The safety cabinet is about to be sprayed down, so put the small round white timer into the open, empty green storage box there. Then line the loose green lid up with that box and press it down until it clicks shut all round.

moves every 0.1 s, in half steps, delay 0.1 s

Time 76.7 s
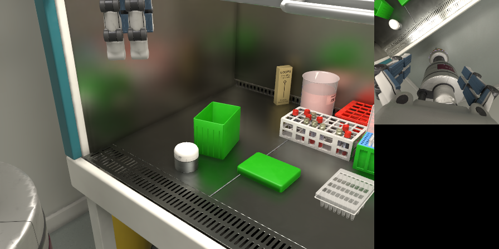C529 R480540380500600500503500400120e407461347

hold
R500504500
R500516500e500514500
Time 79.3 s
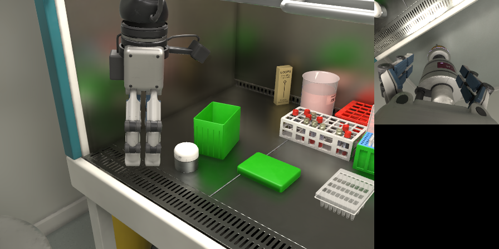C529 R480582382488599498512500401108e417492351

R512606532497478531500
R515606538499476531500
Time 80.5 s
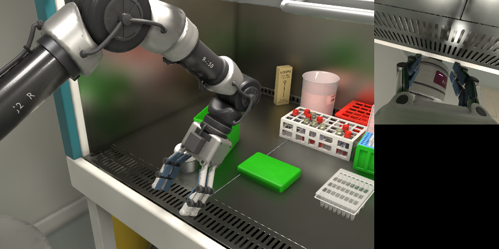C529 R491633420452582470569514429082e469536398

R512500588513466487500
R511500573513470487500
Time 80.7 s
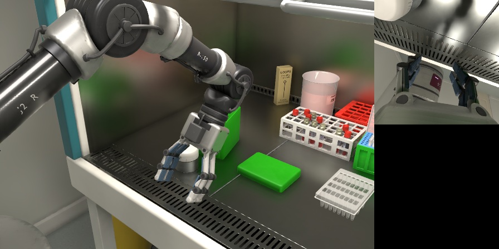C529 R492633427457584468576514437082e468537400

R507500558512472489500
R504498534
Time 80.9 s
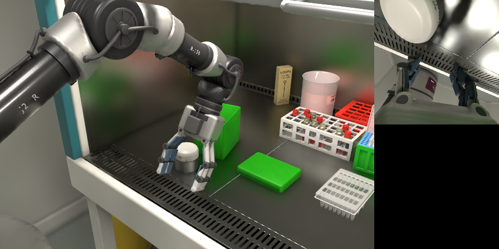C529 R493633435465587467583513446082e465539404

R501500514503494497500
hold
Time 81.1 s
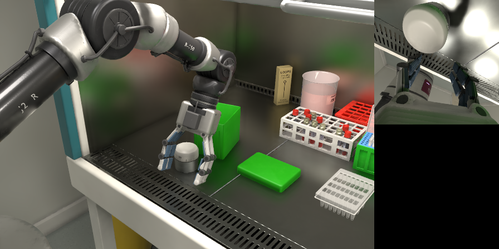C529 R494633440470589467587512453082e464540407

hold
R502502510503494497500
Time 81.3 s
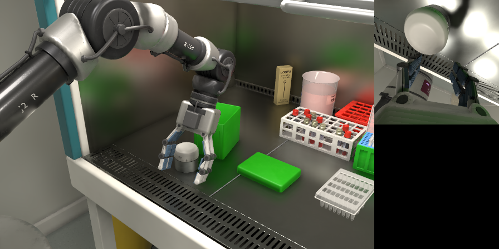C529 R494633440470590467588512454082e463539406

R503504522505486495500
R502506534508478492500
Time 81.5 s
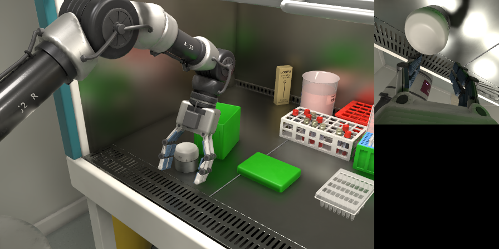C529 R494633440471590468588512455082e463539407

R503508540510474490500
R506508544511470487500
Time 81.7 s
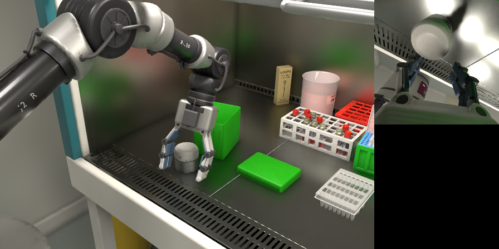C529 R494634445477592468593511465082e461539409

R504508546511470487500
R504508544511470487500
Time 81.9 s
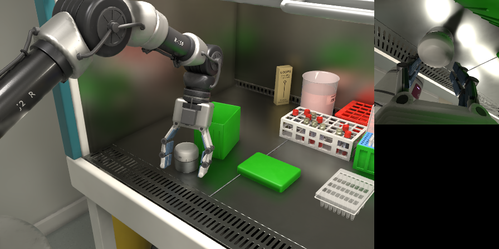C529 R495635448483594469596508472082e459539410

R504508542510472490500
R502506536508476492500
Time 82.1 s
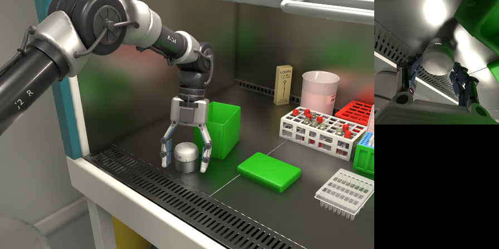C529 R495636453491595472599505483082e457539411

R503506530506482492500
R502504516505490495500
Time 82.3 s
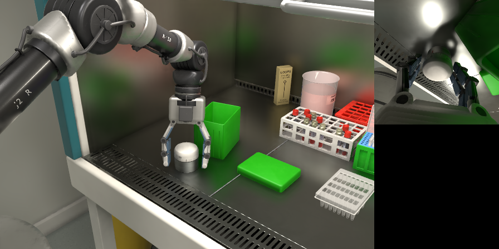C529 R496636457496596474600502493082e455539413

hold
hold
